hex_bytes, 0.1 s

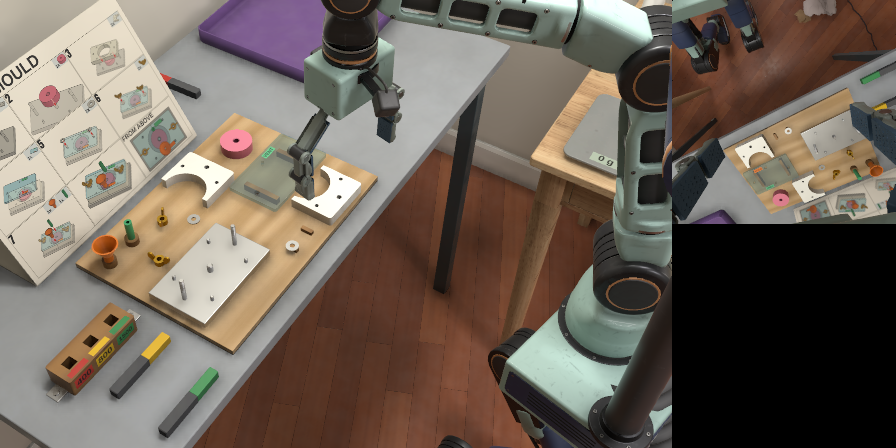R 22 797 804, 0 100 0, -71 0 -71, 138. Base. Camera 1124, 1 75 66, 100 -1 0

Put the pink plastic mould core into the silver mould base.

8008008008008008000009168C47FD
